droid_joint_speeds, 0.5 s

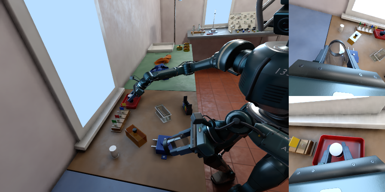R joints 27 59 -23 85 -135 49 23, 590 -498 40, 72 -13 -68, -18 -98 0, 31. L joints 87 47 -87 121 49 -55 -126, 518 74 186, 67 -42 -61, -53 -85 0, 53. Torso joints 298. Base. Camera 669 368 603, -18 -82 -54, -96 28 -10

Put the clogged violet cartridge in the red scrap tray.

[0.00, -0.01, -0.01, -0.03, 0.00, -0.01, -0.01, 0.57, 0.00, 0.00, 0.00, 0.00, 0.00, 0.00, 0.00, 0.63, 0.000, 0.000, 0.000, 0.000]
